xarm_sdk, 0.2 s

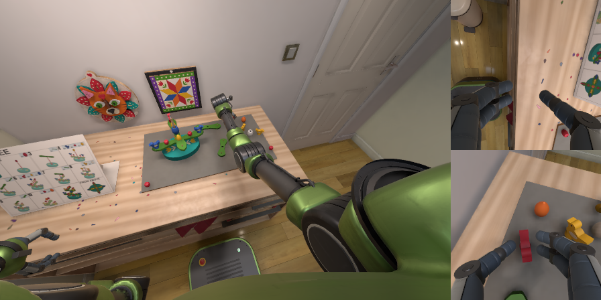R 834 -251 70, 16 -54 -82, -92 -39 7, 29, tips 0 -23 145, 12 23 146, -12 22 146. L 294 530 121, 26 -1 -97, 97 -3 26, 39, tips 0 29 146, 12 -27 146, -12 -27 146. Base. Camera 106 -18 718, 58 -16 -80, -26 -97 0
right.set_servo_cartesian([834.5, -250.9, 69.8, 174.9, -34.1, -64.3])
right.set_gripper_position(194)
right.move_thumb(0.0, -23.3, 145.2)
right.move_index(11.5, 22.8, 146.4)
right.move_middle(-11.5, 22.3, 146.3)
left.set_servo_cartesian([294.1, 529.7, 121.1, 165.2, 0.2, 88.4])
left.set_gripper_position(263)
left.move_thumb(0.0, 28.8, 145.7)
left.move_index(11.5, -27.3, 146.3)
left.move_middle(-11.5, -27.3, 146.5)
base.move(0.0, 0.0, 0.0)

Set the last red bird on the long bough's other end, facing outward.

right.set_servo_cartesian([834.6, -252.4, 51.2, 174.9, -34.1, -64.3])
right.set_gripper_position(197)
right.move_thumb(0.0, -22.6, 145.3)
right.move_index(11.5, 21.9, 146.1)
right.move_middle(-11.5, 22.9, 146.3)
left.set_servo_cartesian([294.3, 529.9, 120.9, 165.2, 0.1, 88.4])
left.move_thumb(0.0, 28.6, 145.0)
left.move_index(11.5, -27.3, 146.2)
left.move_middle(-11.5, -27.4, 146.4)
